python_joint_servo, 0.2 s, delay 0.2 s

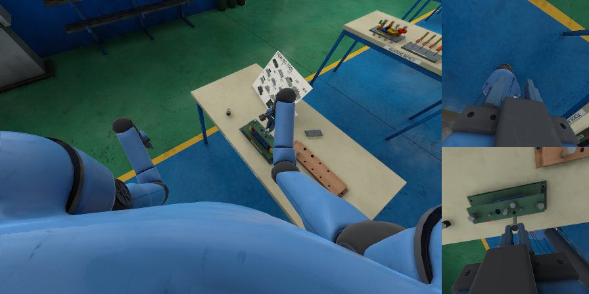R joints -4 31 81 0 -113 51, 607 -180 207, 0 0 -100, -73 -68 0, 15. L joints 40 10 102 0 -112 19, 393 479 144, 0 0 -100, 85 -52 0, 44. Torso joints 828. Base. Camera 94 12 875, 46 8 -88, 16 -99 0
right.servo_j([-0.066, 0.546, 1.422, 0.001, -1.964, 0.889])
right.gripper.move(0.015)
left.servo_j([0.698, 0.178, 1.781, 0.001, -1.959, 0.327])
left.gripper.move(0.044)
torso.move(0.828)
base.move(0.000, 0.000, 0.000)

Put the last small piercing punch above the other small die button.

right.servo_j([-0.074, 0.542, 1.414, 0.004, -1.951, 0.896])
right.gripper.move(0.010)
left.servo_j([0.699, 0.179, 1.779, 0.002, -1.958, 0.326])
